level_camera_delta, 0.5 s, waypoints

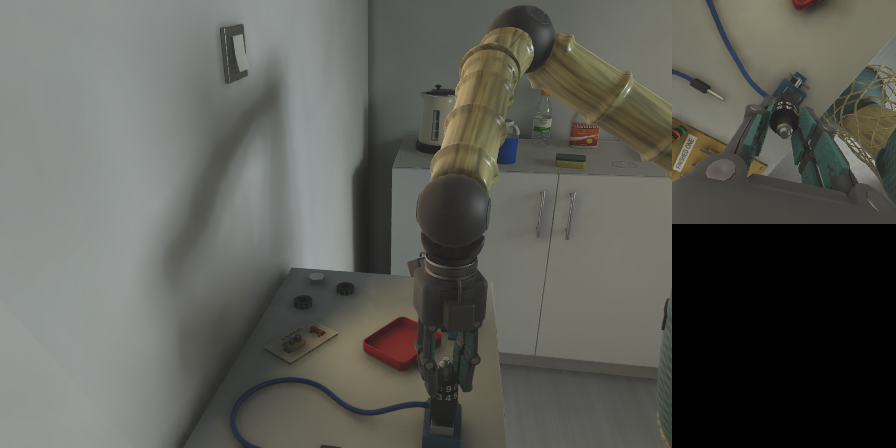R 134 479 620, 1 100 0, 99 -1 12, 33. Camera 1391, -1 39 92, 100 3 0

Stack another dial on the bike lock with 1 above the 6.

R500506500500500500520
